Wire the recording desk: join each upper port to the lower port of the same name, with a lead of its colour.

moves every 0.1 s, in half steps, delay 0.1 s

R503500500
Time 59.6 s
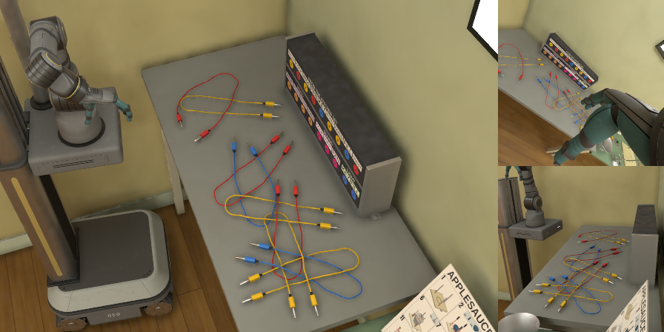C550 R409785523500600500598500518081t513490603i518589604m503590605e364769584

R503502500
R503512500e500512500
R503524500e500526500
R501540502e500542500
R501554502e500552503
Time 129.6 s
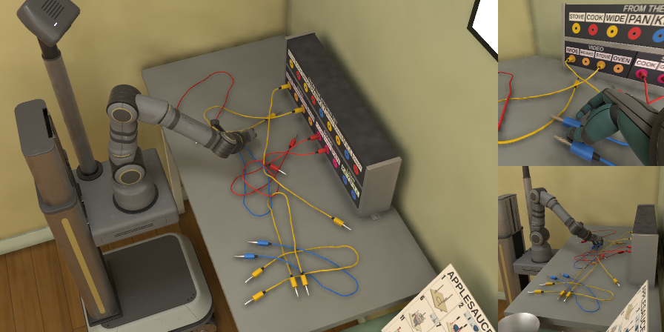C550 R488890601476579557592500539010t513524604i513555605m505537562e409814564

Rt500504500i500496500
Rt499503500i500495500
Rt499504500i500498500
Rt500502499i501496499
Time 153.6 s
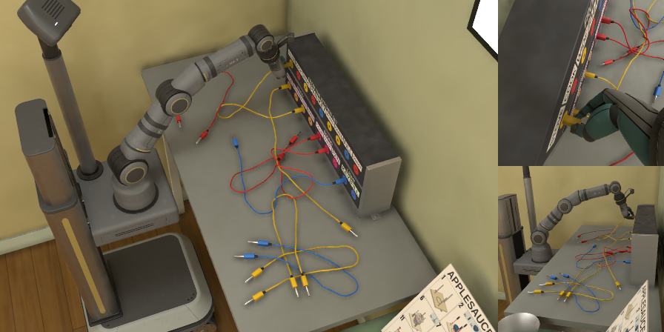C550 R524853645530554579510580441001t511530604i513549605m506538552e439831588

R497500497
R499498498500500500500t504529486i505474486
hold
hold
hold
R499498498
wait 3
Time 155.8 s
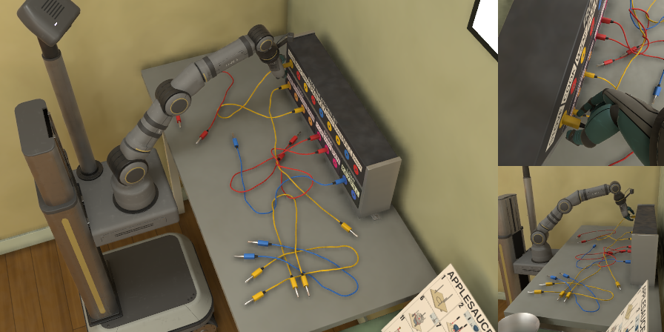C550 R524853645530554579510580441018t512518604i513561606m506537558e439831588

R493494495m500500503
R481488490498500501500
R456472477493496498500
R432456461485488497500
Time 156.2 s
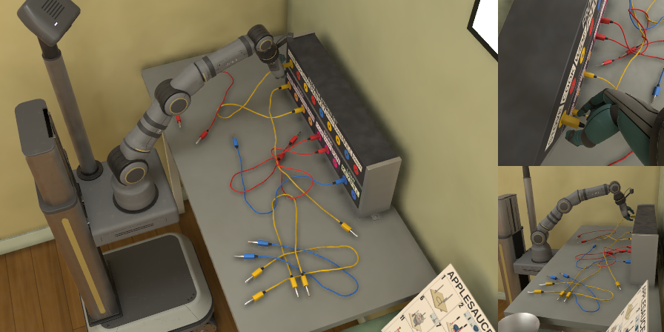C550 R523852645530554579510580441018t512518604i513561606m505537562e438830587

R420460432472478489500
R421482396459468483500
R436514368448460476500
R453540350444454472500
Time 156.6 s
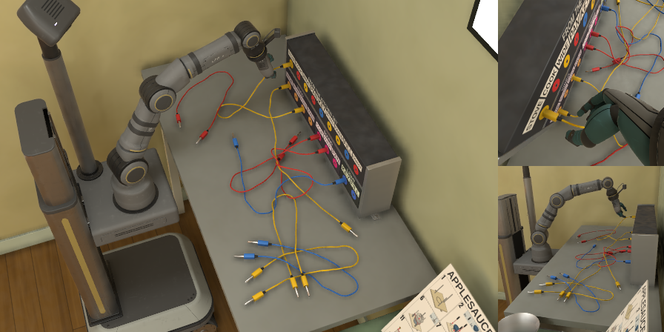C550 R512847637526561575519573434018t512518604i513561606m505537562e427821582

R479558347444450466500
R507572349446450462500
R534582359448450458500
R560588371452452457500
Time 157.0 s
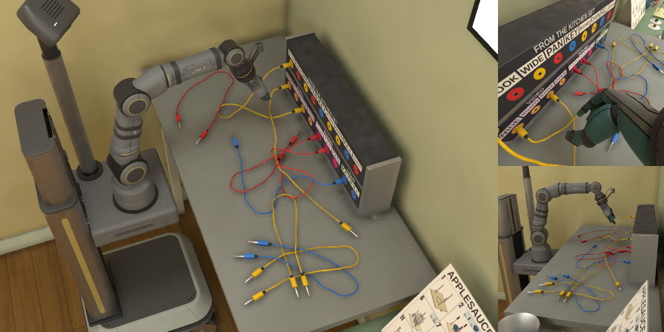C550 R507855614521577561547547425018t512518604i513561606m505537562e412815571

R571588389461454457500
R571586407468460459500
R557576432476466466500
R542566453482476473500
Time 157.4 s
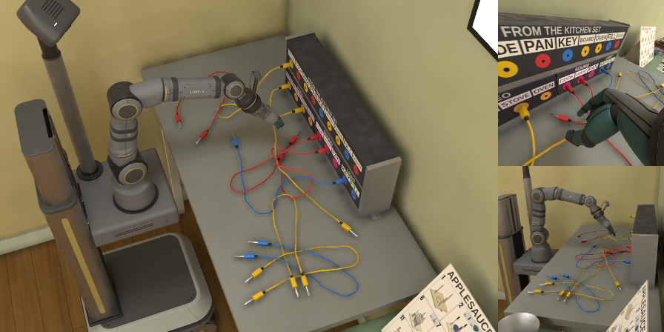C550 R516868595525584548572517433018t512518604i513561606m505537562e409814567

R526550472490484482500
R514536485494490490500
R506524492496494493500
hold
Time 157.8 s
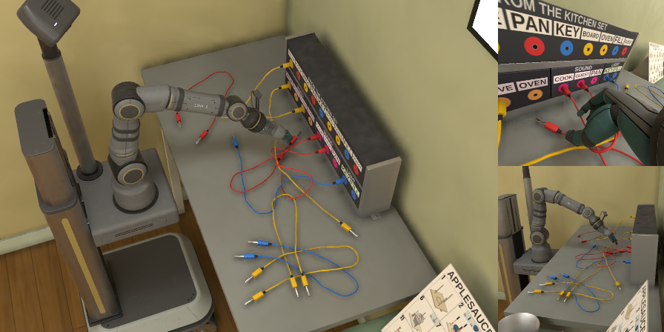C550 R522877589530584544580502441018t512518604i513561606m505537562e411814567

R502508499
hold
hold
hold
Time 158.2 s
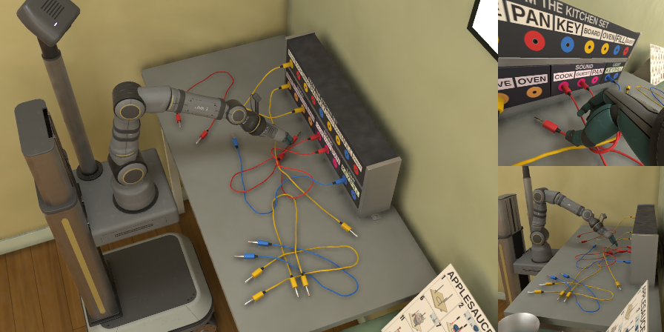C550 R522879589531584544581500442018t512518604i513561606m505537562e412814568

R505504506i500498500
R509510516t501505500i501494499m500500499
R515522529t500502500i500498500m500500501
R521532540500502500500t500504499i500495499m500500499
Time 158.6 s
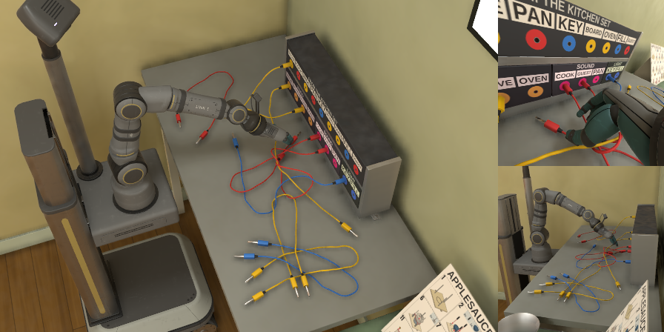C550 R522880590531584544581500442015t513520604i513558605m505537562e412815568

R525544542t500499500i500501500m500500501
R528550539t500499500i500501500
R526548527
R523544517502500499500t500501500i500498500
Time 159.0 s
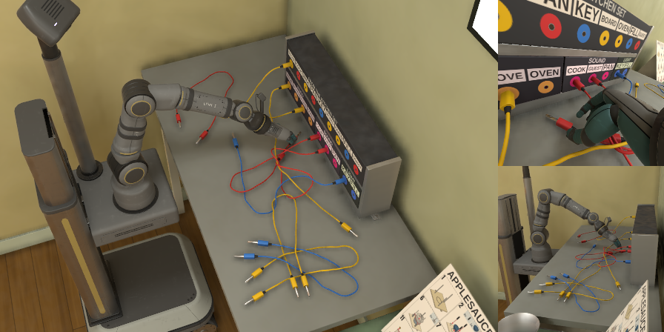C550 R526886596532584544581500441014t513520604i513558605m505537563e418816572

R515534508t500504500i500495500
R510524502
Rt500504500i500495500
R502506499t500503500i500495500
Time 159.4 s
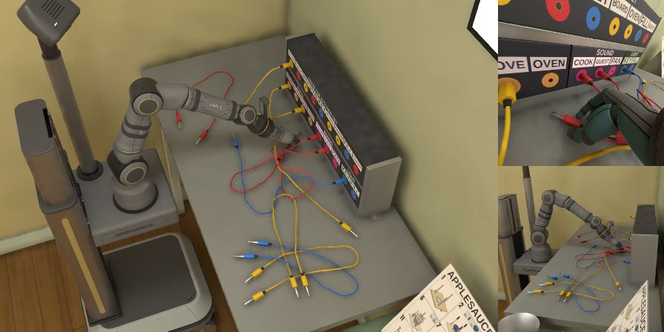C550 R528891597532584544581500441009t513524604i513554605m505537563e422818575

Rt500503500i500495500
Rt500503500i500495500
Rt500504500
Rt500503499i501495498m500500499
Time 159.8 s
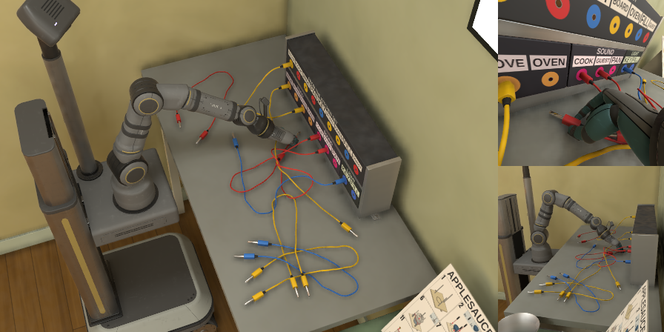C550 R528892597532584544581500441005t513526604i513550606m505537563e423818576

Rt501509497i502489496m500500497
Rt501514495i503484494
R499498498t500509498i501490497m500500497
R490490495i501492498m500500497
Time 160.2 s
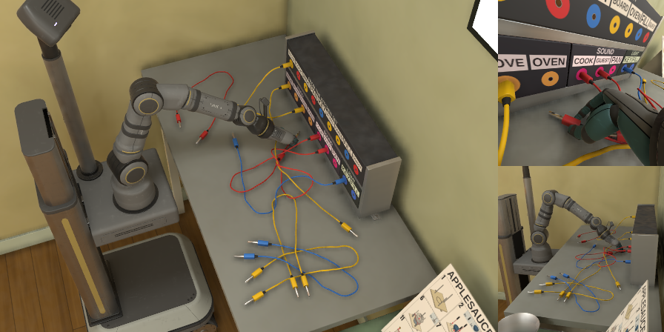C550 R528892597532584544581500441003t513526604i514548605m505537560e423818576

R477478491501502502500t500508498
R453450482503504503500m500500497
R435420477505508506500
R423388484509514513500
